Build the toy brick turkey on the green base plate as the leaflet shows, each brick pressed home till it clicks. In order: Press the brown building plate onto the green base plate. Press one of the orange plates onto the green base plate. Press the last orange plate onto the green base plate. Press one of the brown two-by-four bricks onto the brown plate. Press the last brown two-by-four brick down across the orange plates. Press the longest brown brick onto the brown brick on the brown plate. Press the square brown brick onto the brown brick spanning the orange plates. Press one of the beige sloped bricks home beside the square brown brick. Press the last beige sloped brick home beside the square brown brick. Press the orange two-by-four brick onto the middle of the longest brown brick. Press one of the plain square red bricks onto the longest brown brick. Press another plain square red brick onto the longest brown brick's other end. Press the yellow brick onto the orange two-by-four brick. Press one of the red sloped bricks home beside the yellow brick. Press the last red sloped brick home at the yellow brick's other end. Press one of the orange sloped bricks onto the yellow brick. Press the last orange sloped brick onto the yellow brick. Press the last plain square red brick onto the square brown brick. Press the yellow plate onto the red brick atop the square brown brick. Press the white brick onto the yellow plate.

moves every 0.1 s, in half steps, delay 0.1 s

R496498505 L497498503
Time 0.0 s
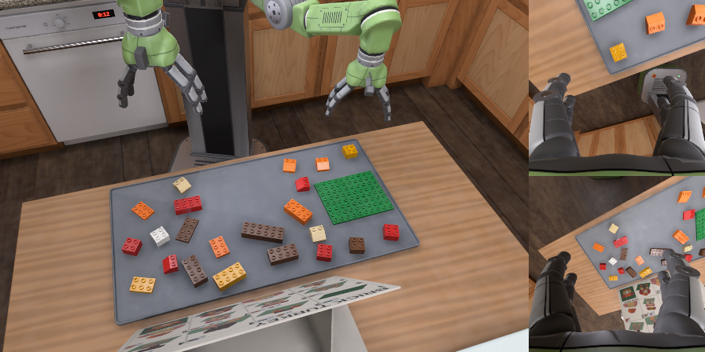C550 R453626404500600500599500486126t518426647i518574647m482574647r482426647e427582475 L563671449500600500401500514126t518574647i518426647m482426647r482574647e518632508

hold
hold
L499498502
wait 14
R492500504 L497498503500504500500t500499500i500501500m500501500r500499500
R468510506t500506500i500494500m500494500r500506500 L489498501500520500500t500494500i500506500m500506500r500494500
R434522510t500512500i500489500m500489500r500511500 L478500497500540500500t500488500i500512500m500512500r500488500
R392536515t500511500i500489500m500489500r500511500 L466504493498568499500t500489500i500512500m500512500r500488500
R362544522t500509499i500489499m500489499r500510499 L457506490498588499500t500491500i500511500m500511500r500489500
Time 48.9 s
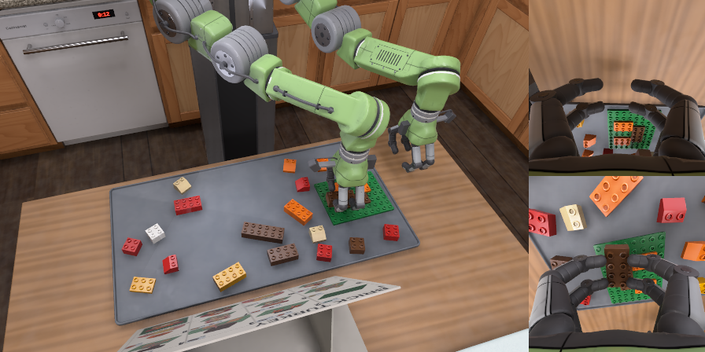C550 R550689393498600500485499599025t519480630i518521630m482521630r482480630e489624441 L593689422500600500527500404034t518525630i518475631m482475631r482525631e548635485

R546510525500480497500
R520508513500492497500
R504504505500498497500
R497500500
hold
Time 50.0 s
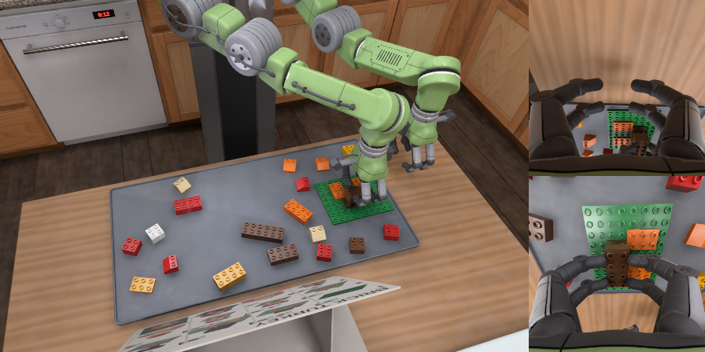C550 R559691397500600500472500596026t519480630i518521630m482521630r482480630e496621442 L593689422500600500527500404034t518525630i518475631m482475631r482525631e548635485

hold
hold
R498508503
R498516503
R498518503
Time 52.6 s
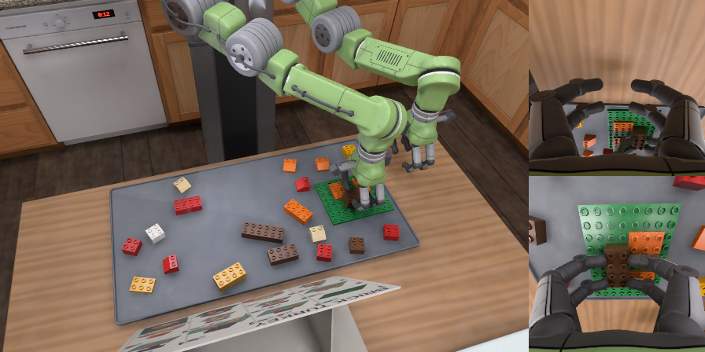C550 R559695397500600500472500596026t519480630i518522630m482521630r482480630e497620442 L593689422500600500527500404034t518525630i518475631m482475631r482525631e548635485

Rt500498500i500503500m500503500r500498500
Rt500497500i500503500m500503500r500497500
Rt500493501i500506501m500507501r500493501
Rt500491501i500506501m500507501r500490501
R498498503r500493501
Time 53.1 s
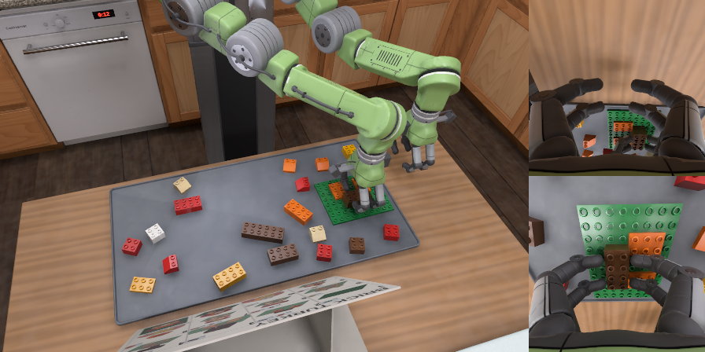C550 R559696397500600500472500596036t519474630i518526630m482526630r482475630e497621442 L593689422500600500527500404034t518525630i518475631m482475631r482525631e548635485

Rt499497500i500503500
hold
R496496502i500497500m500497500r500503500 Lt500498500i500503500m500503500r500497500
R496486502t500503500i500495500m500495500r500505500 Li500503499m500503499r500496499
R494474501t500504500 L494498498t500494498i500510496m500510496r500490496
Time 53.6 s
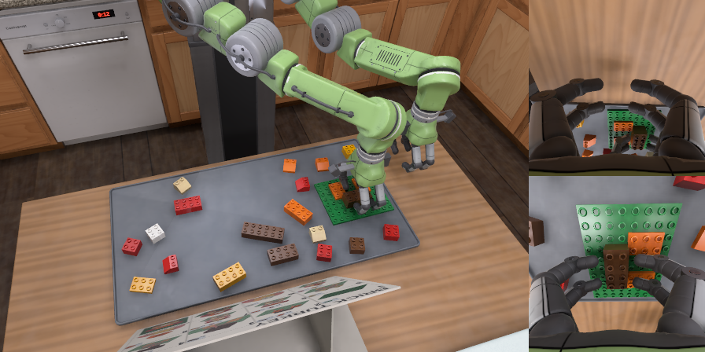C550 R559696398500600500472500596043t518470631i518529631m482529631r482471630e497621442 L593689422500600500527500404032t518524630i518476631m482476631r482524631e548635485

R478470496500504500500i500498499m500498499r500502499 L478498486t501500500i500501500m500501500r500499500
R453476492500508500500t500507498i500493497m500492497r500507497 L456498469t500497499i500506498m500507498r500493498
R415486486500512500500t501500500i500499500m500499500r500501500 L431498449t500501501i500497502m500497502r500503502
R386492478500518500500t500502499i500494499m500494499r500506499 L409500435
R371498474500520500500t500499501i500503502m500503502r500498502 L398500427i500497502
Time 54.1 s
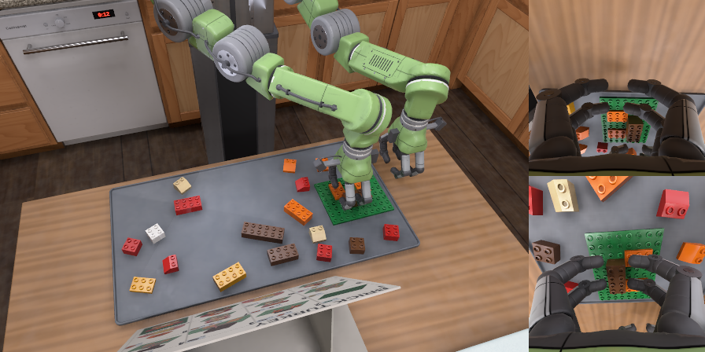C550 R548690395500600500478500597031t519475630i518523629m482522629r482477629e489625443 L583689414500600501527501404024t518521630i518481629m482481629r482519630e547635482

R369498473502520501500 L397500424
R371498474500520503500 L398498422
R371498474500522503500 L397500424
R371500474500522503500r500499500 L397500424
R371498474502520501500 L397500424
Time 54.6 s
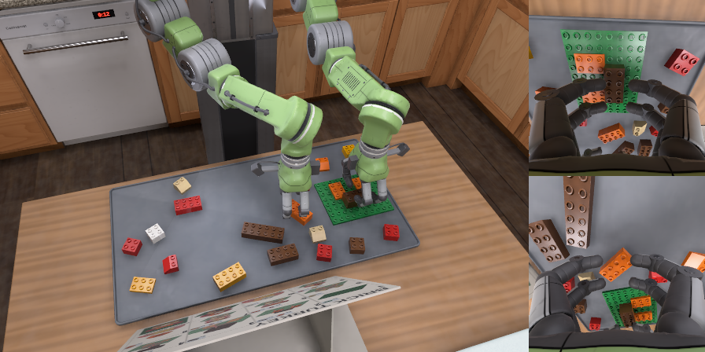C550 R515690388501600499496501600034t518475631i518525631m482525631r482476631e468636448 L557690394500600501527501404027t518522630i518478631m482479630r482521631e542636471

R371498474502520501500 L396502423
R371498474500520503500 L396506423
R377500474500520503500e473506502 L398508422e463472426
R389498478500518503500 L400510423e462466425
R415498483500514503500e481504498 L405510427e459466426
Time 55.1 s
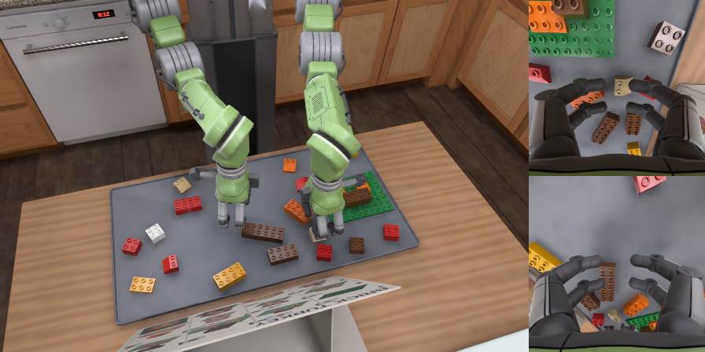C550 R484689381501600500514500599034t518475631i518525631m482525631r482475631e454639451 L531692374501600502527501404027t518522630i518478631m482479630r482521631e534632453

R442500491502508501500e482480501 L414510434e459470431
R471498495 L435504450e469468446
L457502467
R500500503499500502500 L480502487
hold
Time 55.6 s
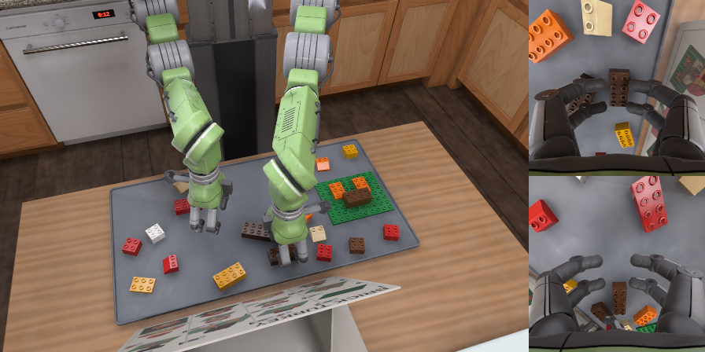C550 R473689379500600500519499598034t518475631i518525631m482525631r482475631e449637452 L513694361500600501527501404027t518522630i518478631m482479630r482521631e525623437

hold
hold
hold
hold
R502498501
R503498502
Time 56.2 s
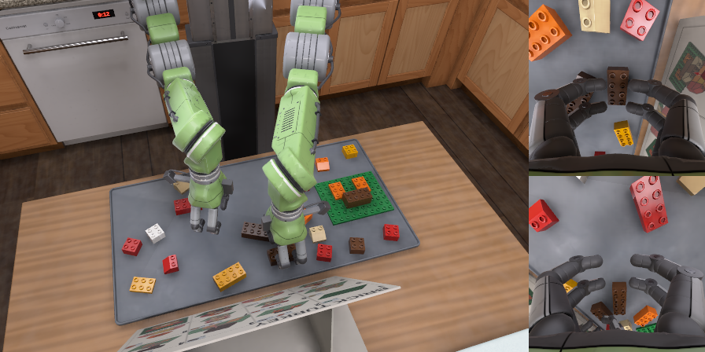C550 R473689379500600500519500598034t518475631i518525631m482525631r482475631e449637452 L513694360500600500527500404027t518522630i518478631m482479630r482521631e525623436

hold
hold
hold
L502508501
L502516501
L502516501
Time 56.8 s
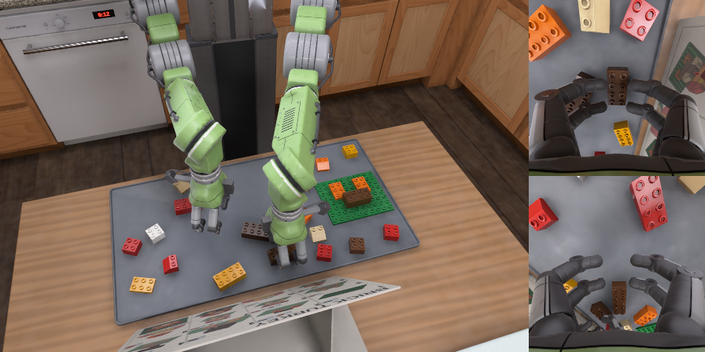C550 R474689379500600500519500598034t518475631i518525631m482525631r482475631e449637452 L513694360500600500527500404027t518522630i518478631m482479630r482521631e525623436

L500508503
L500504503
hold
hold
hold
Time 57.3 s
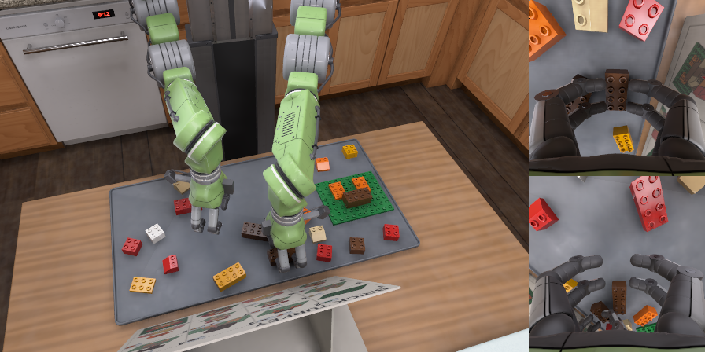C550 R474689379500600500519500598034t518475631i518525631m482525631r482475631e449637452 L513697360500600500527500404027t518522630i518478631m482479630r482521631e525624436

hold
Lt500496500i500503500m500503500r500497500
L502500504t500494500i500505500m500505500r500495500
Lt500494500i500505500r500495500
Lt500500499i500502499m500502499r500498499
Lt500495497i500509495m500508496r500492495
Lt500490494i500517490m500515491r500485491
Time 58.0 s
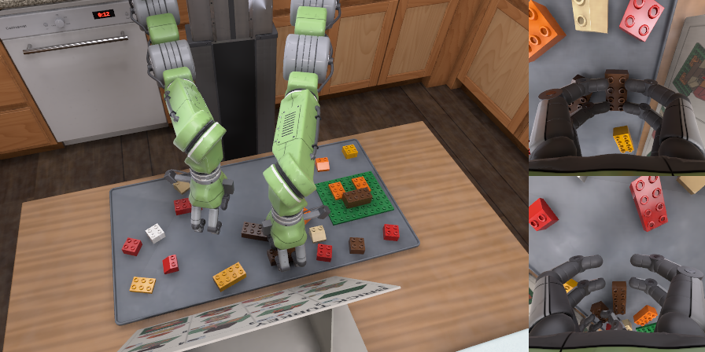C550 R474689379500600500519500598034t518475631i518525631m482525631r482475631e449637452 L513697360500600500527500404020t518517631i518482631m482483630r482517631e525624436

Lt500489494m500515491r500485491
Lt500492495i500513493m500511494r500489494
L500492503t500493496i500512494m500510495r500490495
L500482503i500511494
L502466504i500511495m500509496r500491496
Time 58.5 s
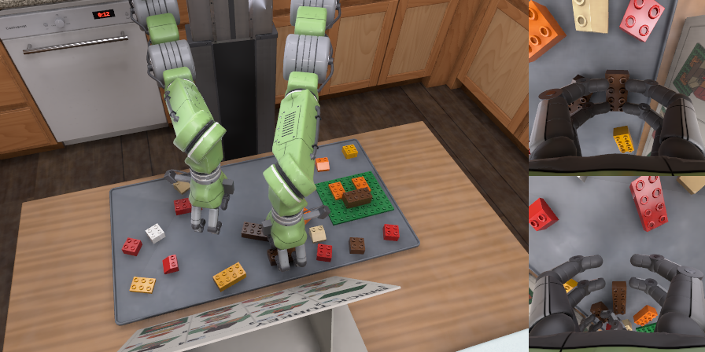C550 R474689379500600500519500598034t518475631i518525631m482525631r482475631e449637452 L513697360500600500527500404019t518518630i518482630m482483630r482516630e525624436

R503500502 L509456512t500494497i500510495
R520502500 L532454534m500508496r500492496
R544506496 L555464560t500493496i500511494m500510495r500491495
R570508491 L576478581i500512494r500490495
R587512488 L587486590t500492495i500513493m500511494r500489494
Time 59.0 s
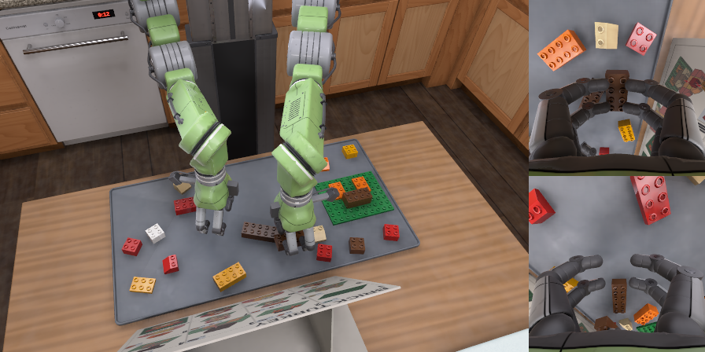C550 R477690378500600500519500598034t518475631i518525631m482525631r482475631e451637450 L518688366500600500527500404019t518518630i518482630m482483630r482516630e528626444

R593512488 L591492595
R587514488 L589492594
R567510491 L588494595i500512494
R545506494 L585498593
R521502499 L579502588
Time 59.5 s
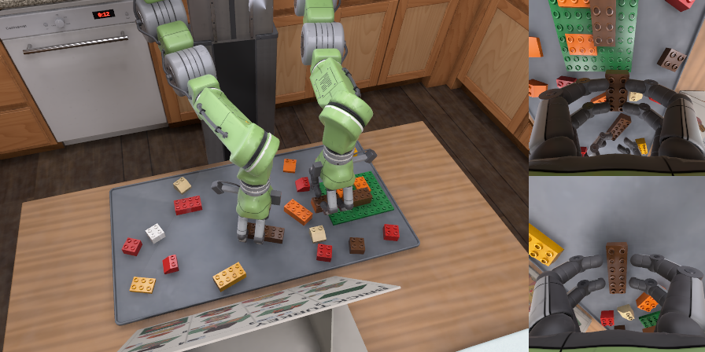C550 R499694375499600501519499598034t518475631i518525631m482525631r482475631e461636442 L541685389499600499527499404019t518517630i518482630m482483630r482516630e537633466

L570506579
L552510557
L532510534
L515508517501498498500
Lt500495497i500508496m500507497r500493497
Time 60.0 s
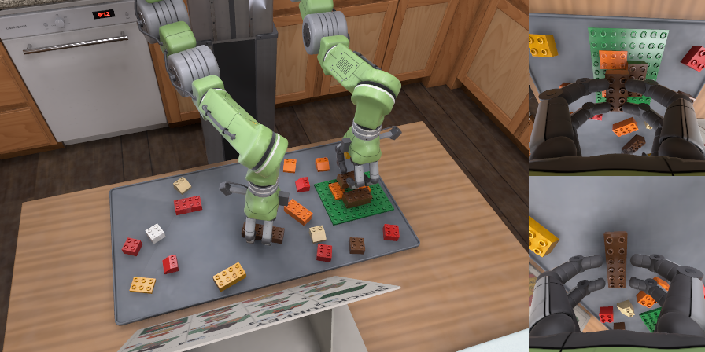C550 R501694375500600500519500598034t518475631i518525631m482525631r482475631e463635441 L556686406499600500527500404019t518517630i518482630m482483630r482516630e540635480

L500500503501500498500
Le500492497
L498498503
hold
hold
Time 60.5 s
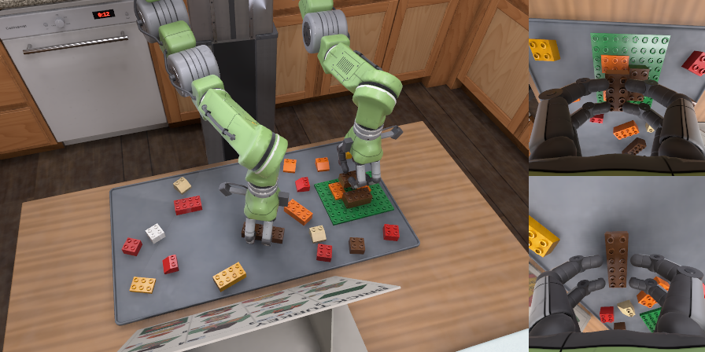C550 R501694374500600500519500598034t518475631i518525631m482525631r482475631e463635441 L557687406500600500528500404019t518518630i518482630m482483630r482516630e540634481

hold
L500514497
L500530497
L500530497
L501520498
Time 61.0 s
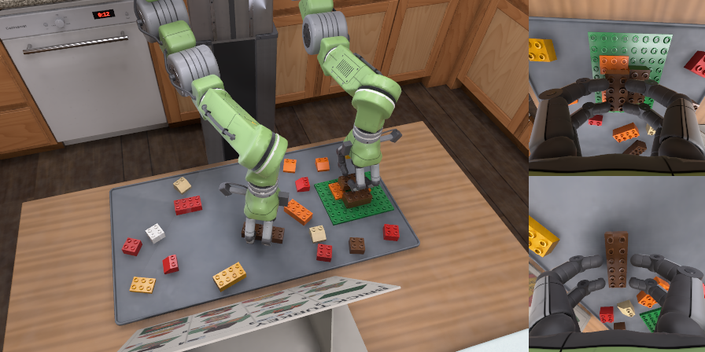C550 R501694374500600500519500598034t518475631i518525631m482525631r482475631e463635441 L557690406500600500527500404019t518518630i518482630m482483630r482516630e540635481

L501512498
R499498502 L499510502
hold
hold
L499502502t500494496i500509496m500508496r500492496
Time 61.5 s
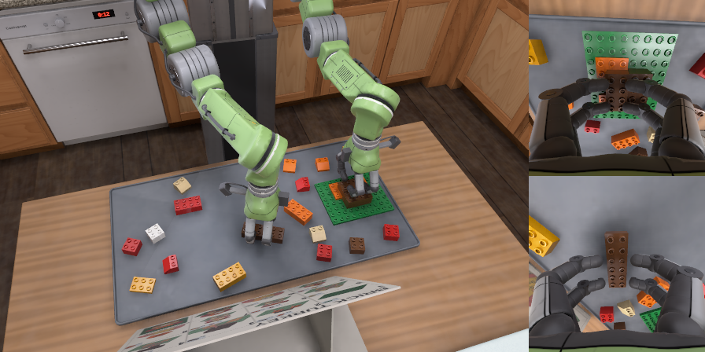C550 R501694374500600500519500598034t518475631i518525631m482525631r482475631e463635441 L558693405500600500527500404019t518518630i518482630m482483630r482516630e540637480

Lt500493496i500511495m500510495r500490495
Lt500494497i500509496m500508496r500492496
L499500502t500498499i500503499m500503499r500497499
Lt500501500i500499500m500499500r500501500
Lt500502500
Lt500503500i500498500m500498500r500503500
L499498502t500503500i500497500m500497500r500503500
Lt500507501i500494500m500494500r500507500
Lt500508500i500494500m500493500r500507500
Lt500506500
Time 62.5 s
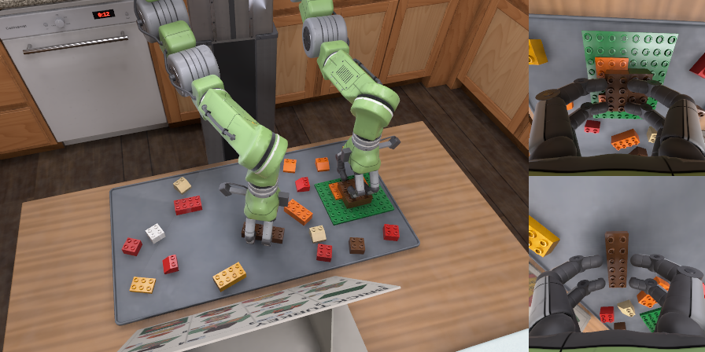C550 R501694374500600500519500598034t518475631i518525631m482525631r482475631e463635441 L558693405500600500527500404027t518522630i518479630m482480630r482520630e540637480

Lt500503501m500497501
Lt500500501m500498501
R499500502 L499498502t500493501i500503501m500502501r500498501
R499506502 L498492503t500487500i500508500m500508500r500492500
R500512503 L499486504t500487500i500512500m500512500r500488500
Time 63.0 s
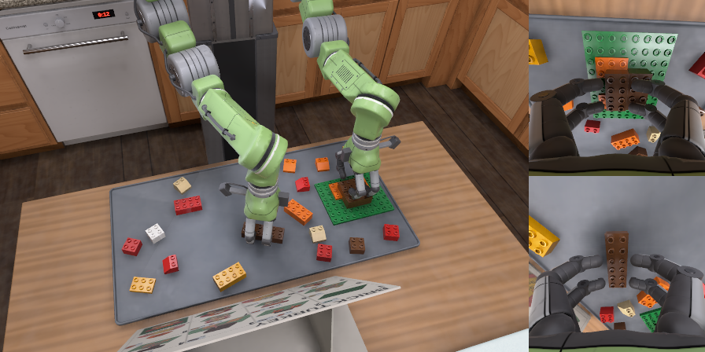C550 R501694374500600500519500598034t518475631i518525631m482525631r482475631e463635441 L558693405500600500527500404032t518523631i518476631m482475631r482524630e540637480

R500516503 Lt500499498i500505498m500505498r500495498
R499514502 L499498502t500499497i500508496m500508496r500493496
R499508502 Lt500502500i500503500m500503500r500497500
R499506502 Lt500499502r500497502
Lt500498502
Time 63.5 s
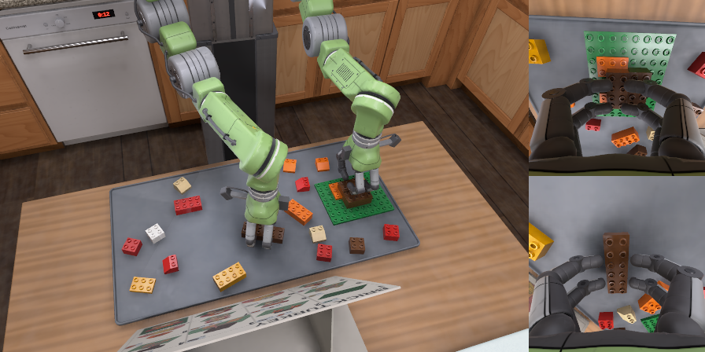C550 R502698374500600500519500598034t518475631i518525631m482525631r482475631e463636441 L557692405500600500527500404013t518516629i518487629m482486629r482514629e540637480

L499500502t500497498i500505498m500505498r500496498
L499510502t500491494i500514492m500514492r500487492
L499518502t500499500i500501500m500501500r500498500
L499522504i500495503m500496503r500504503
L499522504t500504505i500492505
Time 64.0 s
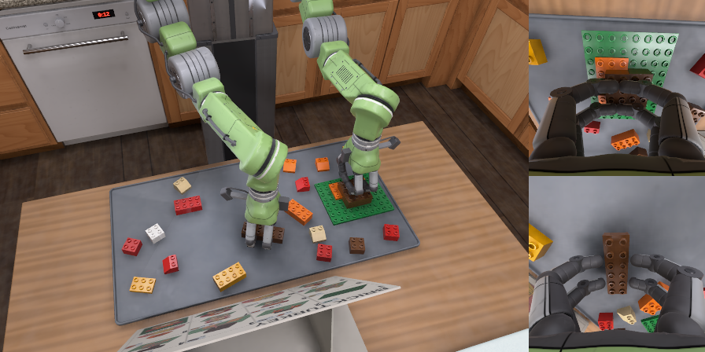C550 R502698375500600500519500598034t518475631i518525631m482525631r482475631e463636441 L558694405500600500527500404000t518510627i518494626m482493626r482507627e541637480

L498522506i500493504m500494504r500506503
L498518506t500504504i500494504m500494504r500506503
L499502504t500504505i500493505m500493505r500506504
L499486504t500505505i500492505m500492505r500506504
L499486504i500493504
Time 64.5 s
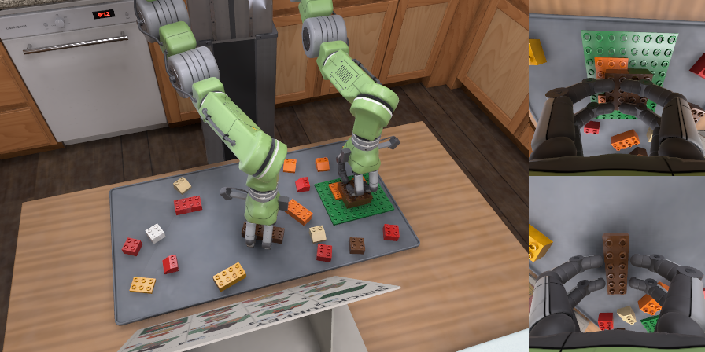C550 R502698374500600500519500598034t518475631i518525631m482525631r482475631e463636441 L557693405500600500527500404009t518512630i518488630m482488630r482513630e541637480

Lt501503502i500498501m500498501r500500501
Lt500499499i500502499m500502499r500498499
L498496503t500498498i500504498m500503498
hold
hold
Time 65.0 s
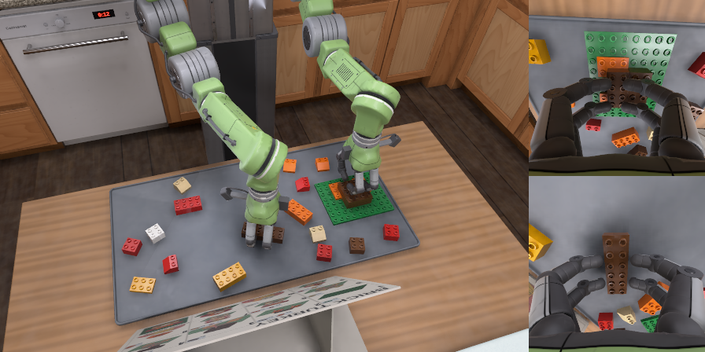C550 R502698375500600500519500598034t518475631i518525631m482525631r482475631e463636441 L557692406500600500528500404012t518514632i518486631m482486631r482514631e540637481

Lt500499499
hold
L497498500
hold
L499498502
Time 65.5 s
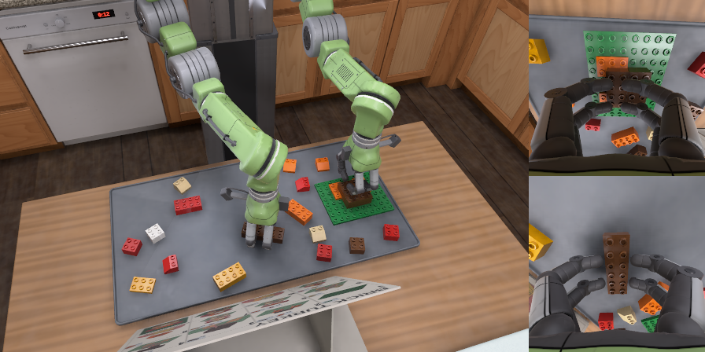C550 R502698374500600500519500598034t518475631i518525631m482525631r482475631e463636441 L557692405500600500527500404010t518513630i518487631m482486631r482514631e540637480

hold
Rt500505500i500495500m500495500r500505500 L506494505500494500500t500506500i500494500m500495500r500505500
R496500502 L519488512500480500500t500512501i500489500m500489500r500511500
Ri500495500m500495500r500505500 L542486524500458500500t500511501i500489500m500489500
Rt500499499i500498499m500498499r500502499 L568488539500432500500
R499500502t500501498i500495497m500495497r500504497 L589492548500412500500t500502500
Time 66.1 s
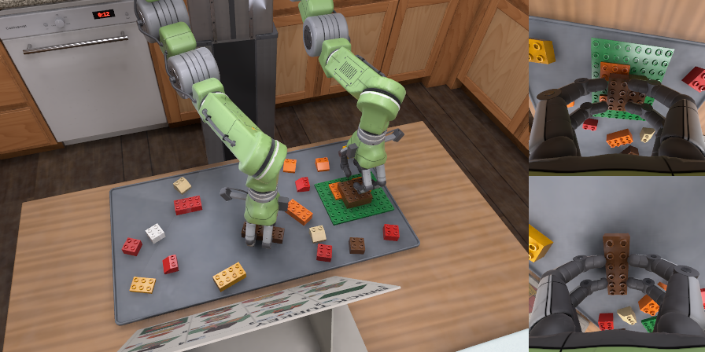C550 R501698374500600500519500598026t518479631i518521631m482521631r482479631e463636442 L562690407500600500541500409028t518523631i518478631m482478631r482522631e541637481

Rt500502498i500494497m500494497r500505497 L598496553500402500500t500501499
Rt500503499r500506498 L598498550500402500500t500500499
Rt500504499i500494498m500493498r500507498 L592498548501408498500
R499496502i500493497m500493497r500508497 L577498541501424498500
R499490502t500505499i500492497m500492497r500509497e501500498 L554498531501444498500e516496499
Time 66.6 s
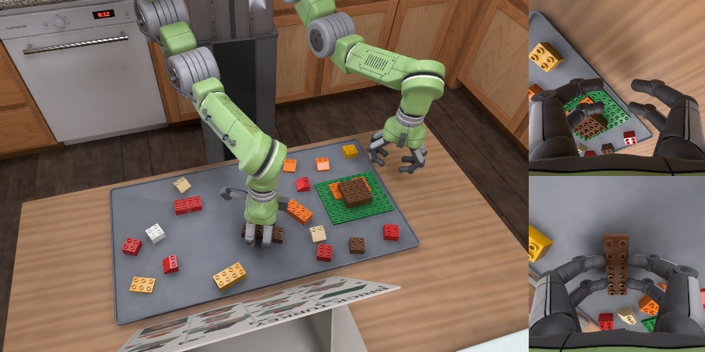C550 R501698375500600500519500598026t518479630i518521630m482520630r482479630e463636441 L586689419499600499595500467034t518525630i518475631m482475631r482524631e546639485

R502476501t500505498i500491496m500491496r500510496 L532496517501466498500
R503460502t500506497i500490495m500490495
R520454510500496500500i500489495m500489495r500511494
R550458523500488500500t500507497m500488495r500512494 L496498502
R580468534500480500500t500508496i500488494m500487494r500513493
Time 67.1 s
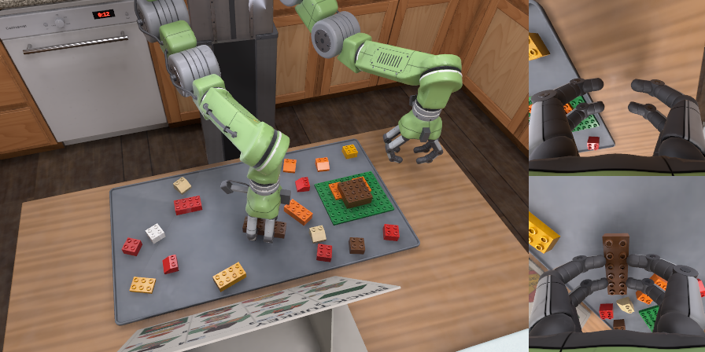C550 R503692375500600500518500598026t518479630i518520630m482520630r482479631e463635441 L594689424500600500600500495034t518525630i518475631m482475631r482525631e548639485

R600480541502476501500
R609486546502476501500m500488495r500513494
R612490548500474500500t500507497i500488495r500512494
R610492547500474497500i500489495
R610494547500474497500
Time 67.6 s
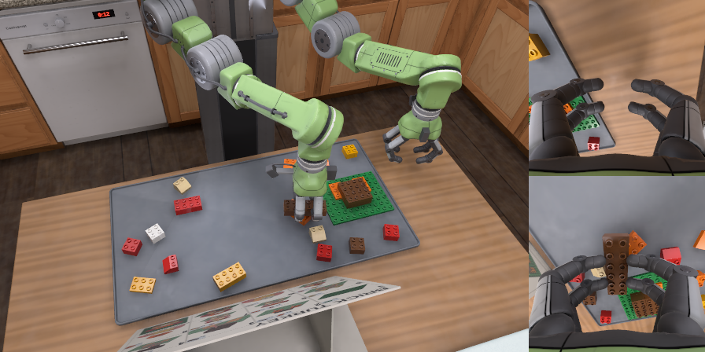C550 R528687385499600500498500600025t518479630i518520630m482520630r482479631e477629442 L594689424500600500600500495034t518525630i518475631m482475631r482525631e548639485

R606496546500474497500
R600498544500476497500m500489495r500511494
R583500536500480497500i500490495
R559502525500486497500t500506496
R532502514500492497500r500511495
